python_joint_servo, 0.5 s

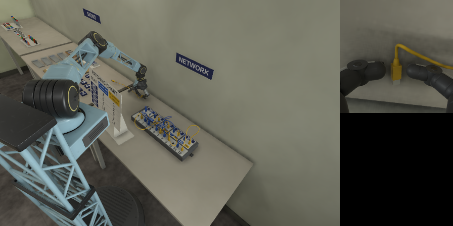R joints -29 89 -38 61 -123 -46 85, 858 145 10, 1 0 -100, 22 97 0, 28, tips 0 -27 157, 30 124 157, 0 24 160, -30 125 157. Torso joints 772. Base. Camera -250 -558 1050, 68 26 -69, 41 -91 6
arm.servo_j([-0.511, 1.556, -0.662, 1.066, -2.139, -0.806, 1.477])
arm.gripper.move(0.028)
arm.move_thumb(0.000, -0.027, 0.157)
arm.move_index(0.030, 0.124, 0.157)
arm.move_middle(0.000, 0.024, 0.160)
arm.move_ring(-0.030, 0.125, 0.157)
torso.move(0.772)
base.move(0.000, 0.000, 0.000)

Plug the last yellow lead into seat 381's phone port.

arm.servo_j([-0.497, 1.566, -0.642, 1.046, -2.164, -0.797, 1.483])
arm.gripper.move(0.026)
arm.move_thumb(0.000, -0.026, 0.158)
arm.move_index(0.030, 0.124, 0.158)
arm.move_middle(0.000, 0.023, 0.160)
